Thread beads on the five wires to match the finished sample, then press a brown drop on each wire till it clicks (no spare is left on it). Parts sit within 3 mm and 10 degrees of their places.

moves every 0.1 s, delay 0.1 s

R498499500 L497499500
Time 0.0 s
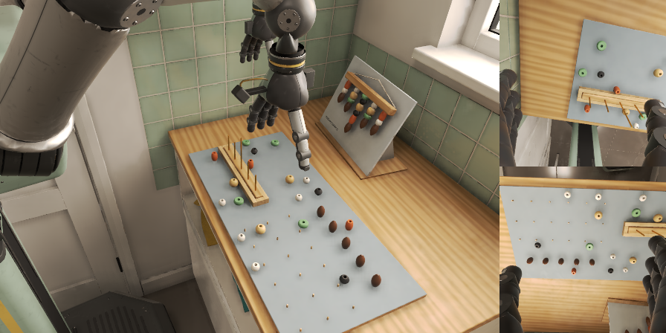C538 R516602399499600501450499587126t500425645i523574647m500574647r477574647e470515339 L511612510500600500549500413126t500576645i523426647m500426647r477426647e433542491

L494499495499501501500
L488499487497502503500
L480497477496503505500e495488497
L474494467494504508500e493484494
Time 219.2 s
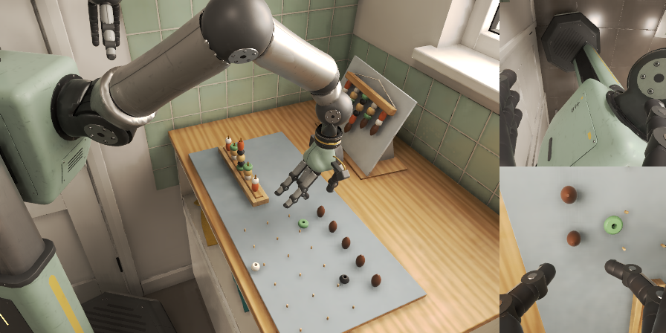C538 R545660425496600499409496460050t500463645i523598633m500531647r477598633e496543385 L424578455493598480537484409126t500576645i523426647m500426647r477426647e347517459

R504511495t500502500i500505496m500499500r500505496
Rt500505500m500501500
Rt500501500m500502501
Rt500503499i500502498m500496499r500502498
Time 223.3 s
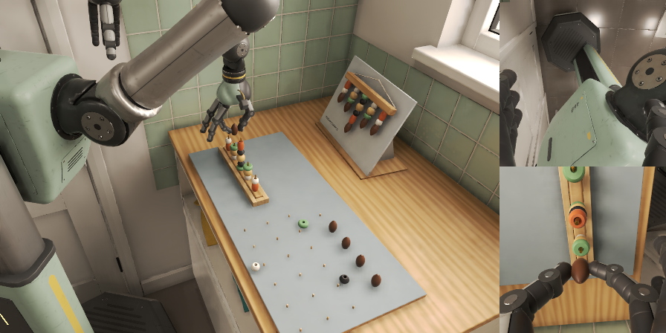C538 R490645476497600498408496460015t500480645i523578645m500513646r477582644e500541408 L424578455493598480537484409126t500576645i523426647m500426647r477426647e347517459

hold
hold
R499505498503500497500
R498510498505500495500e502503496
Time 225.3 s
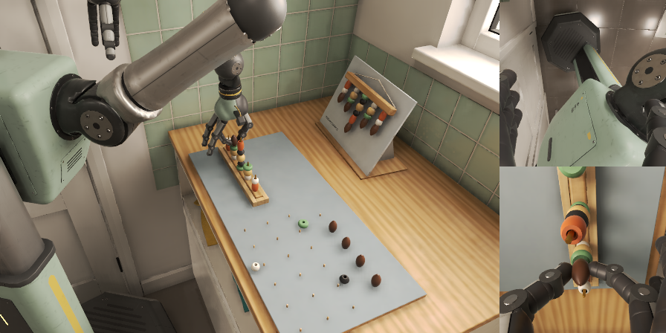C538 R490655476502600503408504460013t500482644i523579645m500512646r477579644e503544410 L423578455493598480537484409126t500576645i523426647m500426647r477426647e347517459

Ri500499500m500463478
Rt500526487m500462476
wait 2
R498501499
R498498499
R498496499
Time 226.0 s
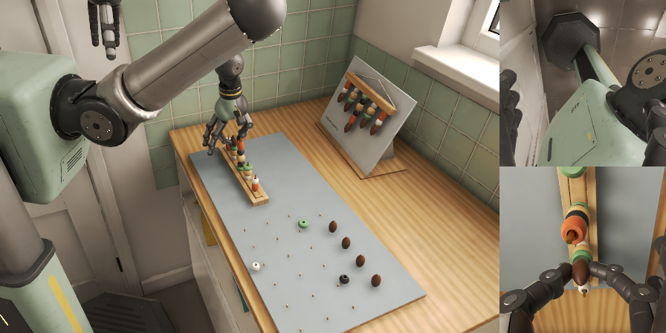C538 R490654476502600503408503460013t500482643i523578645m500513646r477577645e503545410 L424578455493598480537484409126t500576645i523426647m500426647r477426647e347517459

R498494499
hold
hold
hold
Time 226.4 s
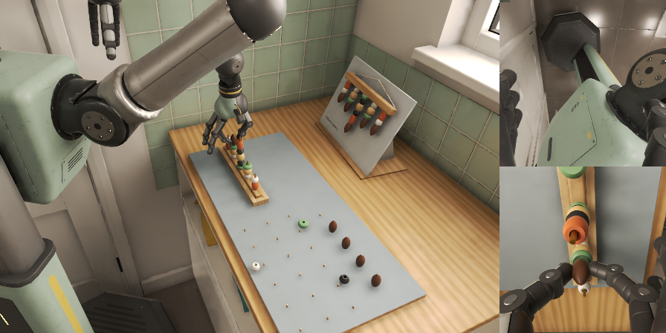C538 R490653475502600503408503460013t500482643i523578645m500513646r477577645e502544409 L424578455493598480537484409126t500576645i523426647m500426647r477426647e347517459

hold
R499499500t500520491m500470483
R499500500t500507498m500489496
Rt500499500m500500501
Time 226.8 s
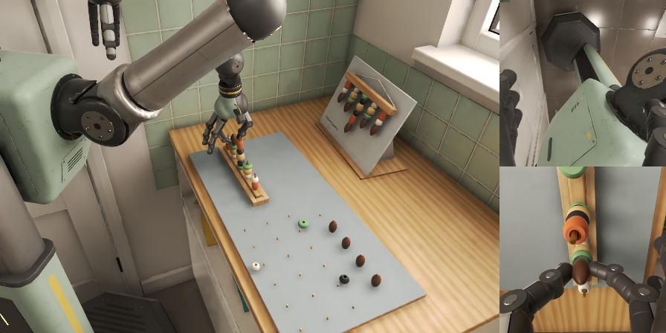C538 R490653475502600503408503460013t500482644i523578645m500513646r477577645e502544409 L424578455493598480537484409126t500576645i523426647m500426647r477426647e347517459

R499500500m500501500
R499500500t500500499
R498500499t500500499m500500499
R498499499t500497500m500502499
R499496499t500492500i500508496m500508499r500508496
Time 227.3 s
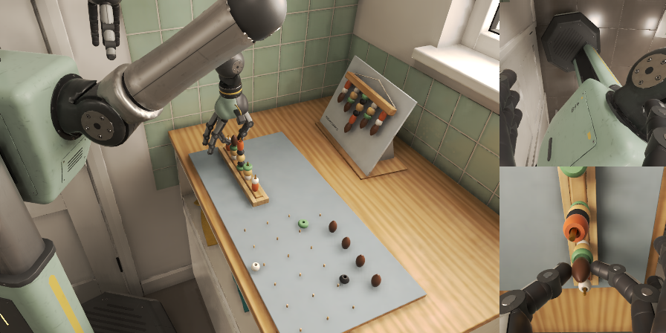C538 R490654476502600503408503460018t500480644i523578645m500516646r477577645e503544410 L424578455493598480537484409126t500576645i523426647m500426647r477426647e347517459

R500487498t500486501i500516491m500513500r500516491
R502478495i500517490m500513501r500517490
R508471488500500501500t500493501i500515490m500508501r500516489
R517469480t500498500i500510492
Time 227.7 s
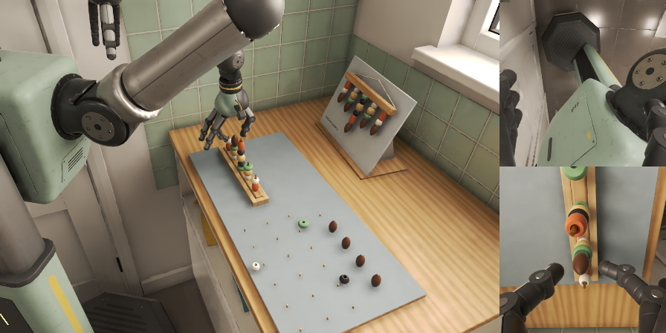C538 R490650475502600503408503460035t500471644i523588640m500524646r477588640e501542406 L424578455493598479537484409126t500576645i523426647m500426647r477426647e347517459

R527476471499500501500t500501500i500507495r500507494e486493465
R533487464r500504497
R537497461i500502498r500503498
R537504461499500500500i500501499
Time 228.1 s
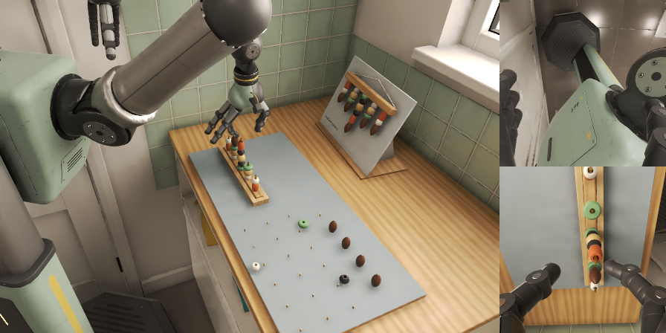C538 R501639464500600503409501460044t500467645i523602630m500529647r477601630e495540391 L423578455493598480537484409126t500576645i523426647m500426647r477426647e347517459

R537508461e496508478
R536511461498500500500e500512479
R535514461
R536515461499500500500
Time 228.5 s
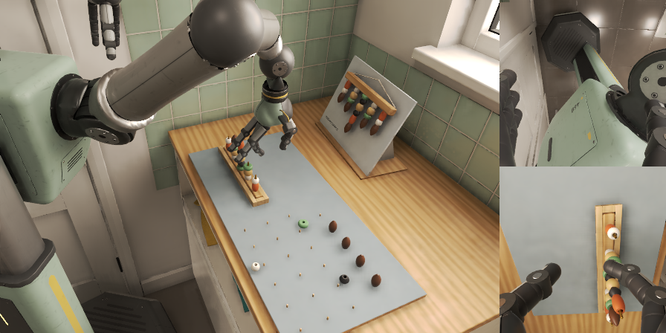C538 R518643447499600502409500459044t500468645i523603629m500529647r477603629e493544379 L424578455493598479537484409126t500576645i523426647m500426647r477426647e347517459

R536515462499500500500
R534516463499500500500
R535518463499500500500
R534518464
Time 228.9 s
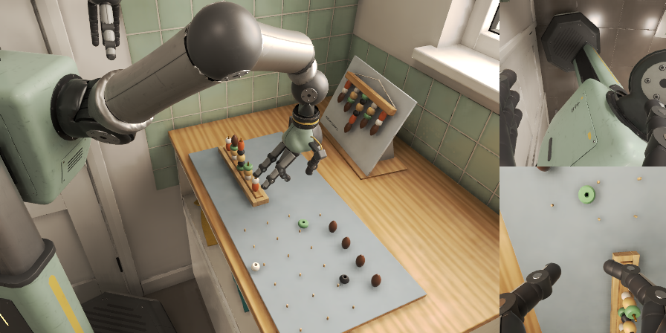C538 R534650430498600501409498459044t500468645i523603629m500529647r477603629e492546375 L424578455493598480537484409126t500576645i523426647m500426647r477426647e347517459

R534520464499501500500
R531520466499501500500
R523519474499500500500
R515516483
